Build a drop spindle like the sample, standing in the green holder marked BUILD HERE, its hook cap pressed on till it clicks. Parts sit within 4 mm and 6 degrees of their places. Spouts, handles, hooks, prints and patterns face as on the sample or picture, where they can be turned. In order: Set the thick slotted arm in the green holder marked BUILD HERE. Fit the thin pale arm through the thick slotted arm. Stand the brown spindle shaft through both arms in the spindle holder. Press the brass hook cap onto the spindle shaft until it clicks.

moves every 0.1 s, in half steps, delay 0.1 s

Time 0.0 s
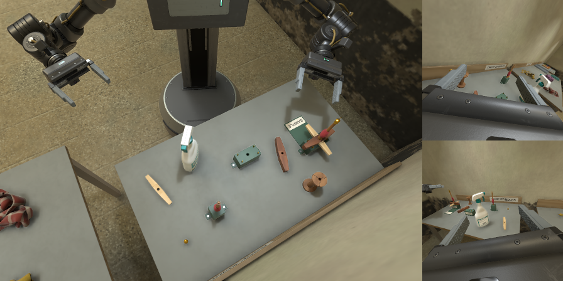C566 R417651348578510438439487422110e350686433 L581652352477509403404482521110e633680460

hold
R500494500 L500496500
R500482500e500484500 L500484500e500484500
R500466500e500466500 L500466500e500466500
R500450500e500452500 L500448500e503448499
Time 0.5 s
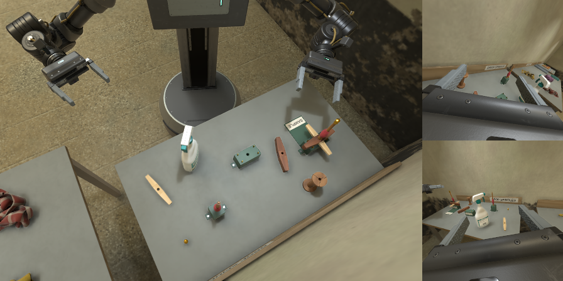C566 R417649348578510438439487422110e349685433 L581651352477509403404482521110e633679460

R499440502e496444495 L499440502e508438495
R500444500e497446498 L500444500e507442497
R500450500e498450499 L500450500e503448499
R500454500e500454500 L500454500e500452500
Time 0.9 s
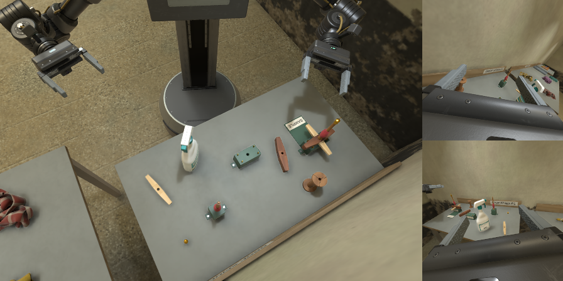C566 R417639348577510438439487422110e349675433 L581641352477509403404482521110e634668459

R500454500e500454500 L500454500e500454500
R500456500e502456501 L500456500e497458501
R500458500e502456504 L500458500e496460502
R500466500e506464506 L500468500e488472507
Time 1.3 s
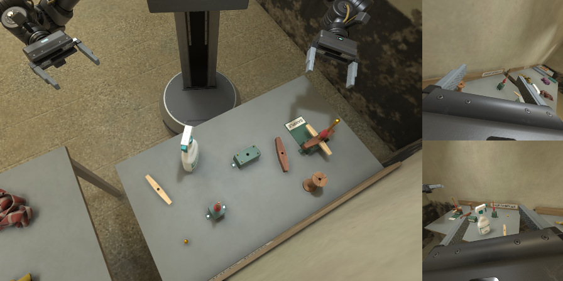C566 R417629348578510438439487422110e349666433 L581631352477509403404482521110e634659459

L500482500e491486506
Le494496501
L500500500
hold
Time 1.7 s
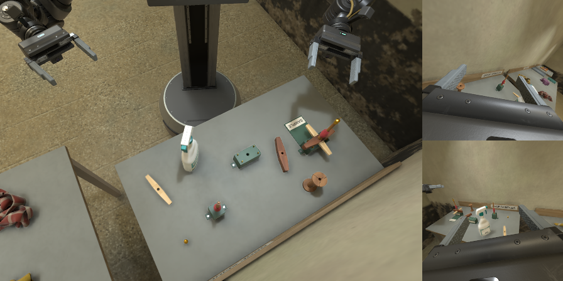C566 R417626348578510438439487422110e350662434 L581628352477509403404482521110e632656460

hold
hold
B503500501
B514500505
B530500510
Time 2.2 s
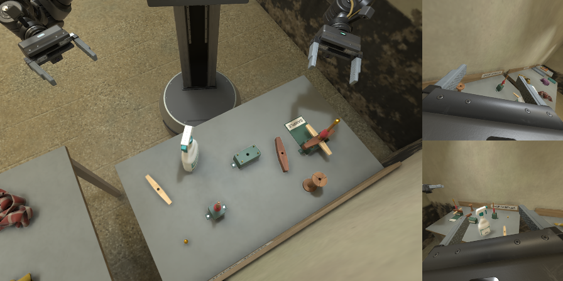C566 R417626348578510438439487422110e350662433 L581628352477509403404482521110e633656460

B546501515
B554501517
B556501517
B550501515
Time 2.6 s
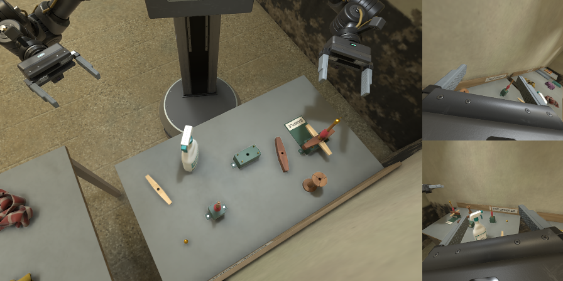C566 R424626329580510441442487420110e353662412 L588628339481509402403482518110e635656449

B538500512
B522500507
hold
hold
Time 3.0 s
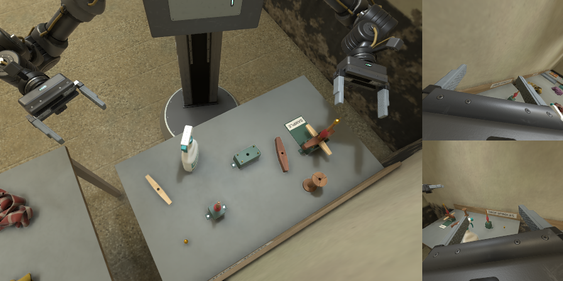C566 R431626309582510443445488418110e357662391 L595628325484509402403482515110e638656438

hold
hold
hold
hold
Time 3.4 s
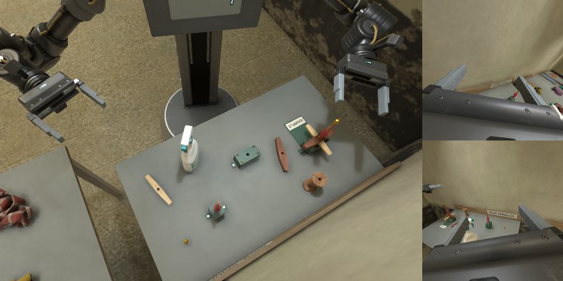C566 R431626311582510443445487418110e358662391 L595627327484509402403482514110e638656438

hold
hold
R504512498500500500460 L495512504500500500460
R510526495502500501460 L488528507501500498460
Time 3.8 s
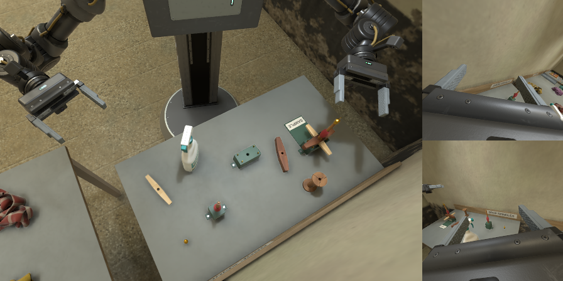C566 R431626310582510443445487418110e358662391 L595628326484509402403482514110e638656438

R517550492507502507460 L477554518505502496460
R523566491512504515500 L467574526507502493462
R524582489518508523460 L457596534511502490500e440566545
R526586488522508528465 L451606535512504489500e455542559
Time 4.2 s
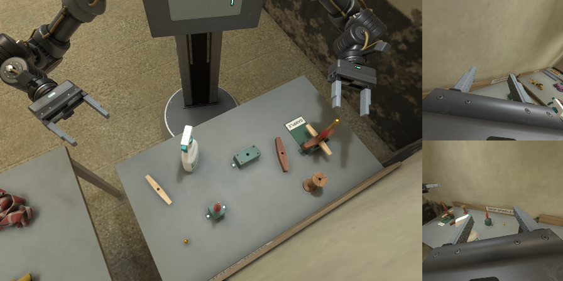C566 R433634309581515443444488418080e359663391 L591636329483512402402485515062e632663442

R525586487526510531500 L450612537513504487500e461528568
R524584489527510532500 L450612537513504487500e444540566
R523584491527510532500 L453606537512502489500
R523582491528508530500e493450436 L458592533511502490500
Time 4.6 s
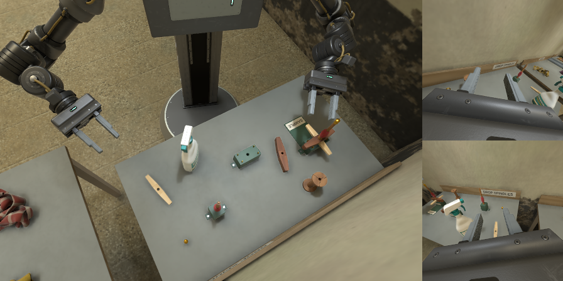C566 R439650307572539443441490420045e358659384 L582657336482521404402491516052e623672454

R521584490528510530500e495442430 L468570525
R518582490528510530500e503442424 L480544516
R521584492528510530500e524458418 L490522508
R520582494529508528500e537466417
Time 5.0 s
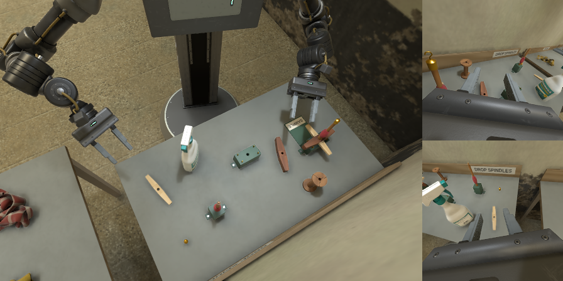C566 R442664305561560447438493421045e358650371 L575671341483526405402495516052e607681463

R520582494529508528500e546472416
R519582493529510528500e555474417
R519582496529510528500e560478420
R519580496529508528500e569478421
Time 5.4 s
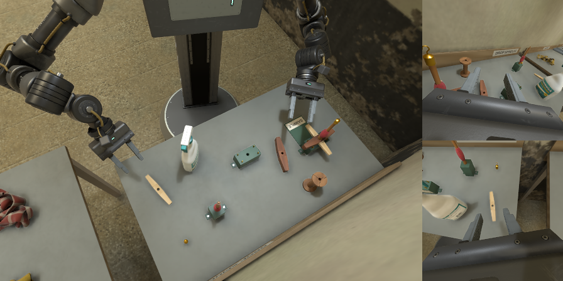C566 R446680303545579457435496424045e365644356 L575673342483526405402495516052e606682464

R519582496532508528500e573480426
R518582495531508527500e575478431
R518584495525508523500e567480443
R516580494518506516500e552486460
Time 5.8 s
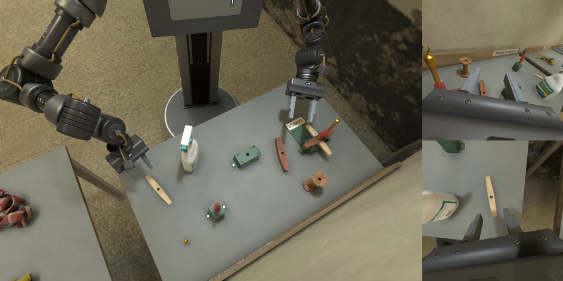C566 R450698302525593475431499428045e379640342 L575672342483526405402495517052e606682464

R512562493511504509500e535490475
R508542495e517492487
R504522498e506494494 L500500500
R503508499
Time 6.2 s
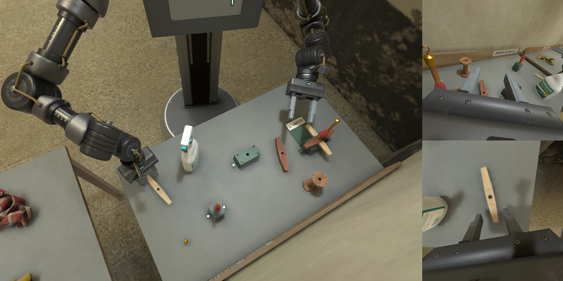C566 R453710300517597483428500430045e386638336 L575673342483526405402495517052e606682464

hold
hold
hold
L497510498504500498500
L494522494507498497500
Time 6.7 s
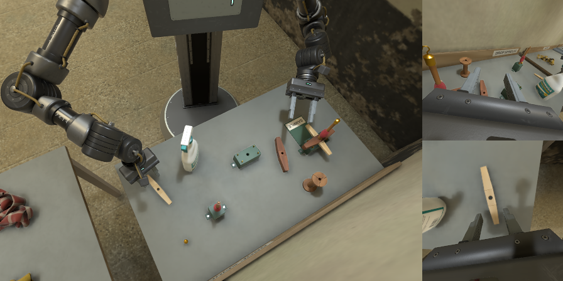C566 R453712300517597483428500430045e386637335 L575673342483526405402495517052e606682464

L492536490517494496500
L493546488527488496500
L490550489537486495500
L489552491539486494500
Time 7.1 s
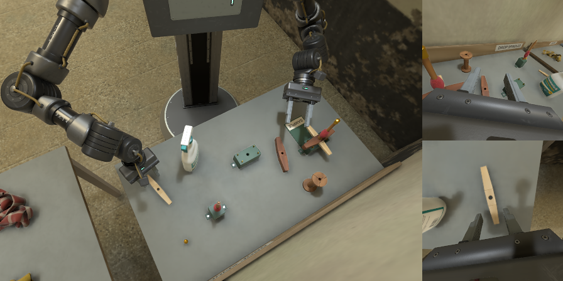C566 R453712300517597483428500430045e386637335 L574677340485533407401495514052e605684459

L493542493534488495500
L493536496528490497500
L490530496524492499500
L489526495520494498500
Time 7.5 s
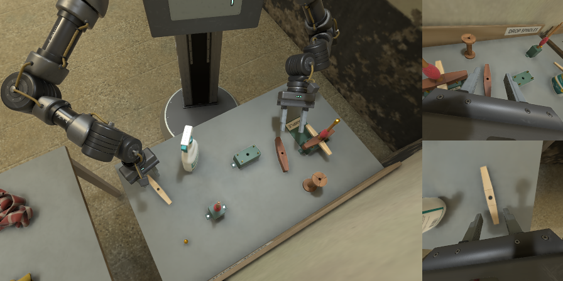C566 R453712300517597483428500430045e386637335 L572686339495554416400497504052e616679443

L489522495516496501500e587394368
L494518498512498500500e564398382
L501516503511496502500e550394385
L491518504510498504500e530396379
